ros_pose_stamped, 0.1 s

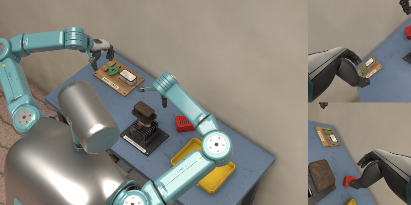R 533 6 213, 0 0 -100, 90 44 0, 56, tips 15 12 125, 21 82 126, 4 83 125. L 485 292 235, 0 0 -100, -100 0 0, 60, tips 15 -10 124, 21 -84 126, 4 -84 125. Base. Camera -411 -739 1680, 48 41 -78, 66 -75 1
right_pose: {position: {x: 0.5332, y: 0.0057, z: 0.2131}, orientation: {x: -0.529, y: -0.849, z: 0.001, w: 0.001}}
right_gripper: {position: 0.0562}
right_thumb: {thumb_x: 0.0152, thumb_y: 0.0117, thumb_z: 0.1249}
right_index: {index_x: 0.0210, index_y: 0.0823, index_z: 0.1256}
right_middle: {middle_x: 0.0042, middle_y: 0.0834, middle_z: 0.1253}
left_pose: {position: {x: 0.4849, y: 0.2919, z: 0.2351}, orientation: {x: -0.707, y: 0.707, z: 0.001, w: 0.000}}
left_gripper: {position: 0.0596}
left_thumb: {thumb_x: 0.0150, thumb_y: -0.0095, thumb_z: 0.1244}
left_index: {index_x: 0.0211, index_y: -0.0840, index_z: 0.1256}
left_middle: {middle_x: 0.0042, middle_y: -0.0843, middle_z: 0.1249}
base: {forward: 0.0000, left: 0.0000, turn_left: 0.000}

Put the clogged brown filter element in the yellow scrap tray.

right_pose: {position: {x: 0.4835, y: 0.0364, z: 0.2257}, orientation: {x: -0.647, y: -0.762, z: 0.001, w: 0.001}}
right_gripper: {position: 0.0602}
right_thumb: {thumb_x: 0.0152, thumb_y: 0.0093, thumb_z: 0.1248}
right_index: {index_x: 0.0209, index_y: 0.0844, index_z: 0.1256}
right_middle: {middle_x: 0.0042, middle_y: 0.0847, middle_z: 0.1253}
left_pose: {position: {x: 0.4850, y: 0.2922, z: 0.2351}, orientation: {x: -0.707, y: 0.707, z: 0.000, w: 0.000}}
left_gripper: {position: 0.0598}
left_thumb: {thumb_x: 0.0155, thumb_y: -0.0095, thumb_z: 0.1243}
left_index: {index_x: 0.0210, index_y: -0.0842, index_z: 0.1256}
left_middle: {middle_x: 0.0042, middle_y: -0.0842, middle_z: 0.1250}
base: {forward: 0.0000, left: 0.0002, turn_left: 0.000}
